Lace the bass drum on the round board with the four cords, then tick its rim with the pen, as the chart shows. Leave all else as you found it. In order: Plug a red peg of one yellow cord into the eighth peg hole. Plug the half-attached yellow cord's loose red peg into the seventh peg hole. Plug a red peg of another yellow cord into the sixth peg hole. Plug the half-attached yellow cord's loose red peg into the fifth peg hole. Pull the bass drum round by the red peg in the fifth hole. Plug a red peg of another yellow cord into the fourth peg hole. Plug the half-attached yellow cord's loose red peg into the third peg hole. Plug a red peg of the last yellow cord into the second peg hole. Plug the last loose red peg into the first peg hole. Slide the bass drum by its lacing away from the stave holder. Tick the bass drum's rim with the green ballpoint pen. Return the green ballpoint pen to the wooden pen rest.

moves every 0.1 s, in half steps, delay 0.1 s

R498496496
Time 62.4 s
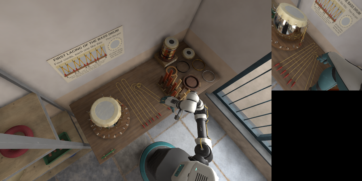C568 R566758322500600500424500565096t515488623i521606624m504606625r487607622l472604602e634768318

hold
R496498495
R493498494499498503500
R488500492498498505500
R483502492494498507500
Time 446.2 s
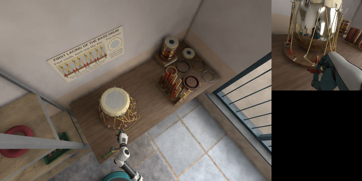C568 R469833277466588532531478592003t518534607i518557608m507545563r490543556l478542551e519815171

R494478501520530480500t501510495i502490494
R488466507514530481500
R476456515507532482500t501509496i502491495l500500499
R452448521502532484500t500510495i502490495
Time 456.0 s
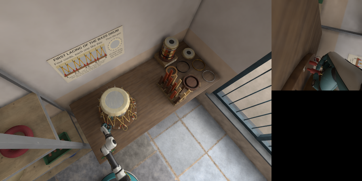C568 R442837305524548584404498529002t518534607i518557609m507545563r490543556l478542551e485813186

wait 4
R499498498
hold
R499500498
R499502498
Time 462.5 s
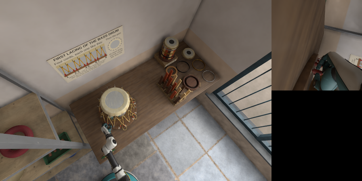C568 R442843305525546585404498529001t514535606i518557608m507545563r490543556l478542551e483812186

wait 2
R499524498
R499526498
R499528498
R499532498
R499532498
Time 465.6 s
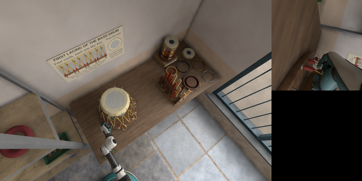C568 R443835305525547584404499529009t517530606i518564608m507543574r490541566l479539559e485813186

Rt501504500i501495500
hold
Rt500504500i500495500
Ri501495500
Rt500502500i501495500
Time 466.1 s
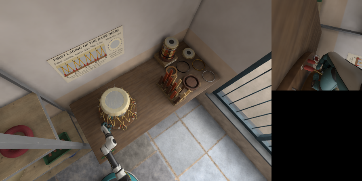C568 R443835305525547584404499529003t518534606i518559608m507543574r490541566l479539559e485813186

Ri501495500
Rt500502500i500495499
Rt500503500i500495499
Rt500503500i501495499
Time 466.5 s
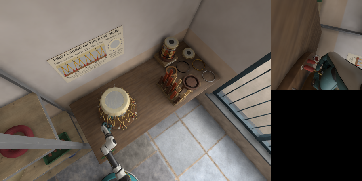C568 R443835305525547584404498529000t518536606i519553608m507543574r490541566l479539559e485813186

Rt500503500i501496499
Rt500504500i501495499
Rt500505500
Rt500505499i500499499
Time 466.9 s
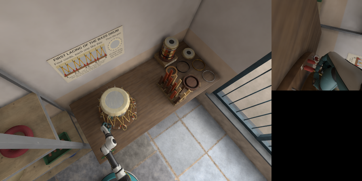C568 R443835305525547584404498529000t517538608i520551609m507543574r490541566l479539559e485813186

Rt501509495i501492494m500500499r500500499l500500499
Rt502517489i503484488m500500497r500500497l500500497
Rt503522484i504479483
Rm500500497r500500497
Rm500500497r500500497l501501498
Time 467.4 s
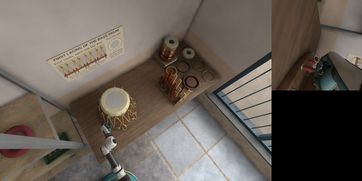C568 R443835305525548584404498529000t517540607i520550608m507543571r490541563l479539556e485813186

Rm500500497l501501498
Rm500500497r500500497l501501498
Rm500500497l500500498
Rm500500497r500501497l500500498
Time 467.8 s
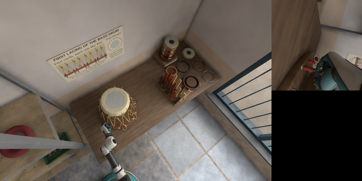C568 R443835305525548584404498529000t517540607i519550608m507543567r490541560l479540554e485813186

Rm500500497l500500498
R499500498r500501498l500501498
R499504498m500501498r500501498
R499506498
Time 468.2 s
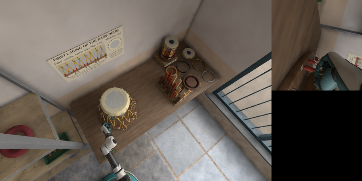C568 R443835306525547584404498529000t517540607i519550608m507544564r490542557l479541552e485813186

R501510497m500501499r499501499l500501499
R501514497r499501499
R501518497
R500520496
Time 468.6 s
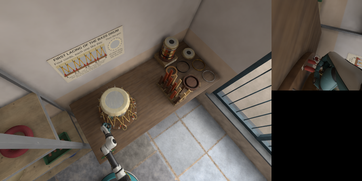C568 R443836306525547585404498529000t517540607i519550608m507545563r490543556l478542551e485812186

R500522496
R501522497498498501500
R503524497
R505528496497500499500
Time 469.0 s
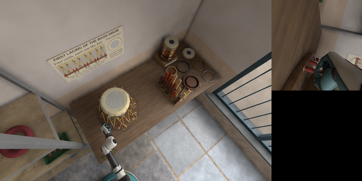C568 R442837306523547585404497528000t517540607i519550608m507545563r490543556l478542551e485812187

R502532495
R501534493
R503536492
hold
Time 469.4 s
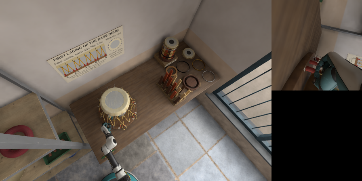C568 R442837306523546586404496528000t517540607i519550608m507545563r490543556l478542551e485812187

hold
hold
hold
hold
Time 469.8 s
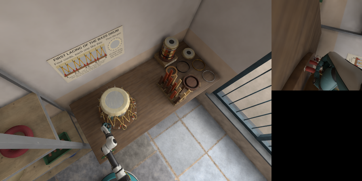C568 R442838306523546586404496528000t517540606i519550608m507545563r490543556l478542551e485812187

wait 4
R501532493t504520486
R501528493t503514491i503488490m500500502r500499502l500499501
R501520493497500499500t501500497i500503497m500499504r500498506l501498505
R500512496t500490500i498514500m499499509l501499506
R499504494500500500500t501486502i498515501m500499506l501498507
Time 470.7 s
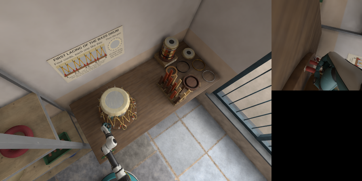C568 R442838306523547585404497528000t516540605i519553607m507544566r490541559l478540554e485812187

R497490493503500501500t503487503i498514501m500500503r500500502
R495474489t501493501i499505500m500500502r500500502
R495474483t500499500m500500504r500500502
R493466473502500499500t500502499i500498500r500500502l500500501
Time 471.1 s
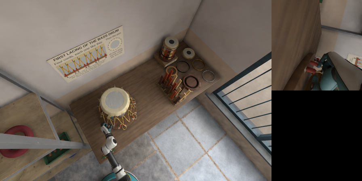C568 R442837305523547585404496528015t518526607i517568608m506543571r490541563l479539559e485813185

R491454465r500500502
R488440457r500500502
R486432454
R489438459
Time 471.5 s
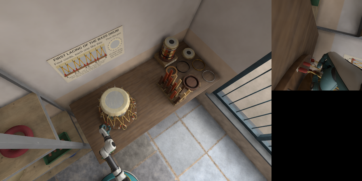C568 R440827298523546586404496528012t518528606i517566608m507543574r490541565l478539560e485816180

R494454470
R497476484
hold
R499498498
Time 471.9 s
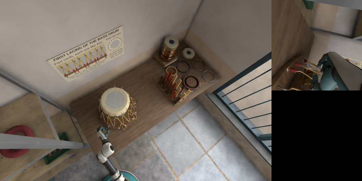C568 R439820293523546586404496528012t518528606i517566608m507543574r490541566l478539560e485816178

hold
hold
R509478490501500502500
R523458482500502504500
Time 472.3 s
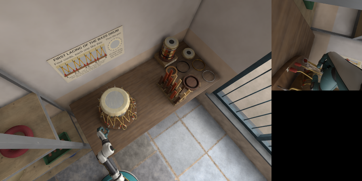C568 R439819292523546586404496528012t518528606i517566608m507543574r490541566l478539560e485816178

R542434475501504506500
R556420478501504508500
R568412486501504506500
R569416492500504504500
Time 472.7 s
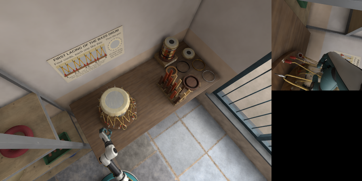C568 R450804289523547585405491530012t518528606i517566608m507543574r490541566l478539560e497816180

R556430493499504503500
R538448492
R519468494500504500500
hold
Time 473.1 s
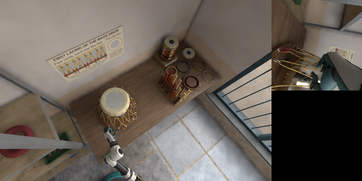C568 R459794288524548585406490532012t518528606i517566608m507543574r490541566l478539560e508812185

hold
hold
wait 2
B498498502
B496496504
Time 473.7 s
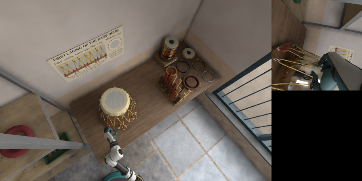C568 R459794288525548584406490533012t518528606i517566608m507543574r490541566l478539560e508812185

B494493506
B493491508
B491488511
B489486513
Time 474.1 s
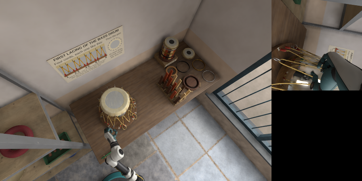C568 R459794287523548585406490531012t518528606i517566608m507543574r490541566l478539560e511812186

B487484514
B485482516
B483480519
B481478521
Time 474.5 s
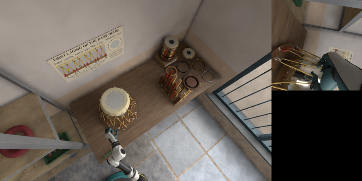C568 R461794287519548586404490527012t518528606i517566608m507543574r490541566l478539560e517812188

B480476522
B479473524
B477471526
B476470528
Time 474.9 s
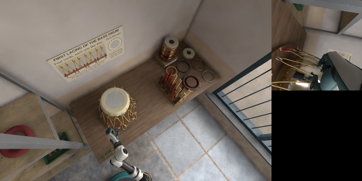C568 R463794286514548587403490521012t518528606i517566608m507543574r490541566l478539560e526812191

B475469529
B473467531
B472465532
B471463534
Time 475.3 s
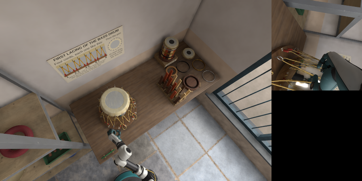C568 R465794285506548588401490512012t518528606i517566608m507543574r490541566l478539560e536812196

B470462534
B469461535
B469460536
B468460537
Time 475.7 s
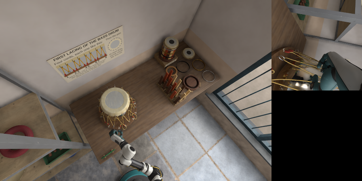C568 R468794284497548588401490503012t518528606i517566608m507543574r490541566l478539560e548812203

B467458538
B467458538
B466457539
B466457540
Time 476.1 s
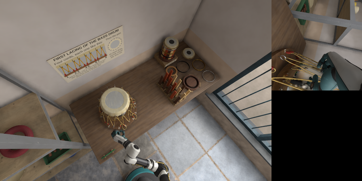C568 R472794284488548587401490492012t518528606i517566608m507543574r490541566l478539560e560812212

B465456540
B466457539
B465456540
B466456540
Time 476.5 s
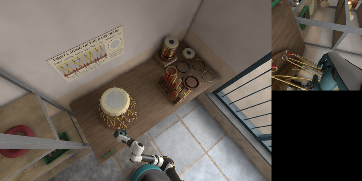C568 R475794284478548585402490480012t518528606i517566608m507543574r490541566l478539560e571812222

B466456540
B466457539
B466457539
B467458538
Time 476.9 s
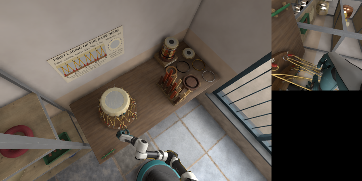C568 R479794284468548582405490469012t518528606i517566608m507543574r490541566l478539560e581812234

B468459537
B468460537
B469462535
B470462535
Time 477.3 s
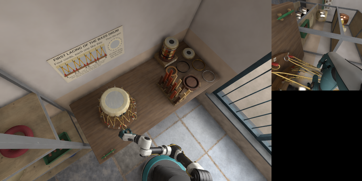C568 R482794285460548578409490459012t518528606i517566608m507543574r490541566l478539560e589812246

B471463533
B472464532
B473467531
B474468530
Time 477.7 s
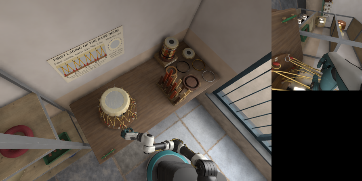C568 R485794286452548574414490451012t518528606i517566608m507543574r490541566l478539560e595812257

B476470528
B477472526
B478473525
B480475523
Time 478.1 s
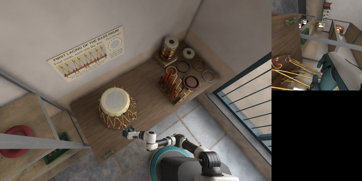C568 R487794286447548570418490444012t518528606i517566608m507543574r490541566l478539560e599812266

B482477520
B483479519
B485481517
B486484516
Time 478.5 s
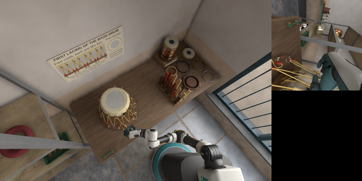C568 R489794287443548567421490439012t518528606i517566608m507543574r490541566l478539560e602812273

B488486513
B490488511
B493491508
B494493507
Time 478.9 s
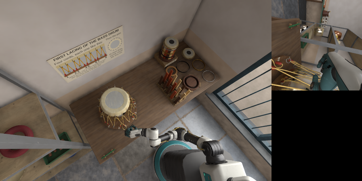C568 R490793288440548564423490436012t518528606i517566608m507543574r490541566l478539560e603812278

B496495505
hold
hold
hold
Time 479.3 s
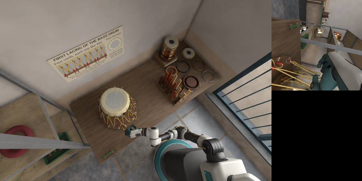C568 R490794288439548564424490436012t518528606i517566608m507543574r490541566l478539560e603812279

R501498497
R502510499e501510508
R502528499e502526510
R502546499e502542510
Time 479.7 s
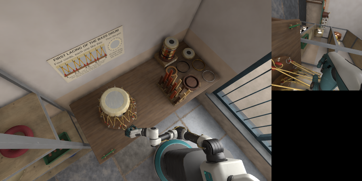C568 R490795288440548564424490436012t518528606i517566608m507543574r490541566l478539560e604815279

R501552497500500500500e502546510
R501552497e503548512
R502544499e499546513
R504538498e498544516
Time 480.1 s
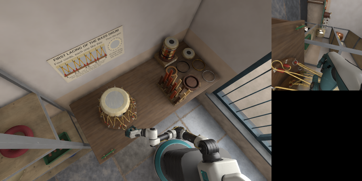C568 R490807288440548564424490436012t518528606i517566608m507543574r490541566l478539560e604825280

R504536498e496542517
R504530498e494540520
Re490530522
R501496497
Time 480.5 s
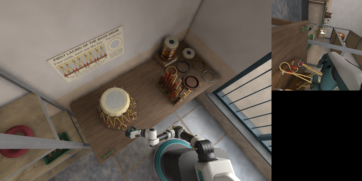C568 R490815288440548564424490436012t518528606i517566608m507543574r490541566l478539560e603833284

R501490497501500502500
hold
R504500498
hold
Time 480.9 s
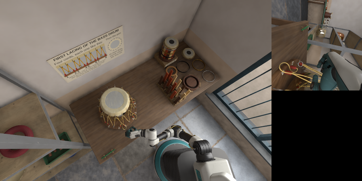C568 R490814288439547564424490436012t518528606i517566608m507543574r490541566l478539560e602833284

R503500501
R511510515501504497500
R524522531500508496500
R540536552502514495500
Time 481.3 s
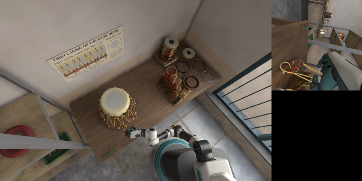C568 R491816290441548565423491437012t518528606i517566608m507543574r490541566l478539560e606832288

R554546568503518492500
R556550574502520490500
R551546572504520489500
R530536565505518491500
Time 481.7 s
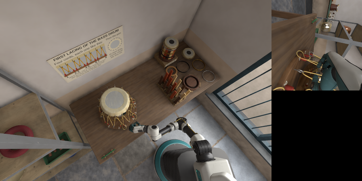C568 R502826304452550572415496447012t518528606i517566608m507543574r490541566l478539560e619820306

R511524552505512496500
R502512530501506497500
hold
hold
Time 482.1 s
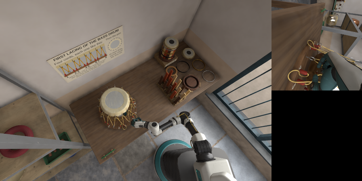C568 R504831314459550576412500453012t518528606i517566608m507543574r490541566l478539560e620815311

R501496497
hold
R499502503
R496514511501496502500
R493524518501494502500
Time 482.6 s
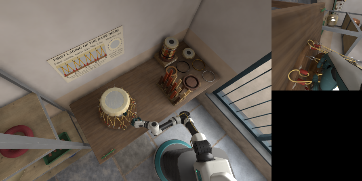C568 R504831314459550576412500453012t518528606i517566608m507543574r490541566l478539560e620814312

R491530524500492500500
R491528524500492500500
R491524519501492502500
R491518515501492502500
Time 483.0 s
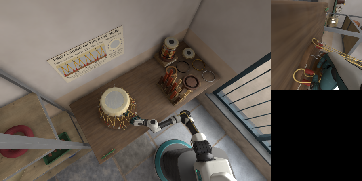C568 R502838319455550574415500448012t518528606i517566608m507543574r490541566l478539560e621813313

R492514512500492500500
R493514514
R491518515
R491520515503502497500
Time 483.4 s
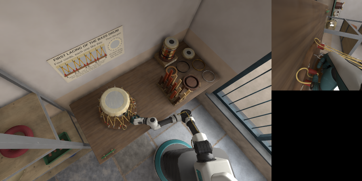C568 R501839320450550571418498443011t518528606i517565608m507543574r490541566l478539560e622811314

R491522515
R492522517
hold
Ri500502500
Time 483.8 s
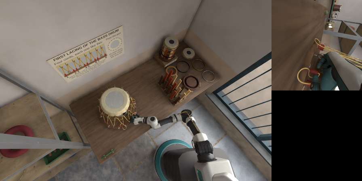C568 R500843322449551570419498442011t518528606i517565608m507543574r490541566l478539560e621813313

hold
hold
hold
Rm499501501
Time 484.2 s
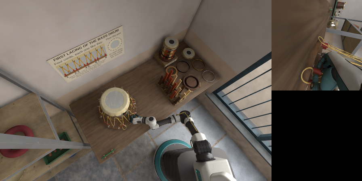C568 R499843323451550572417500444012t518528606i518565607m507543574r490541566l478539560e620814312

hold
hold
Rt500505500i500496500
hold
R503496497i500495500
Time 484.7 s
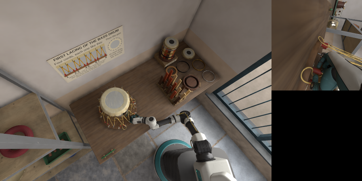C568 R499843323451550572417500444009t518530606i518564608m506544575r490541566l478539560e621814312

Rt500502500i501495500
Ri501495500
Rt500502500i501495500
Rt500499499i500498499
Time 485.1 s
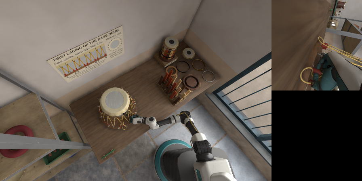C568 R499843322451550572417500444004t518533607i519559608m506544575r490541566l478539560e621814312

Rt501507496i501492495m501500498r500500498l501500498
Rt502514492i503486491m501500497r500500497l501500497
Rt502518490i503483489m500500497
Rm500500497r500500497l501500497
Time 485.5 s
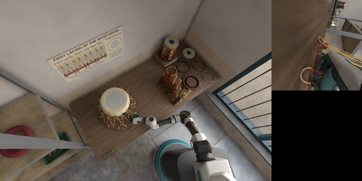C568 R499843323452550572417500444002t518535605i518558607m507544572r490541564l479539558e621814312

Rt502518490i504482489m500500497r500500497
Rm500500497l501500498
Rm500500497r500500497l500500498
Rm500500497l500500498
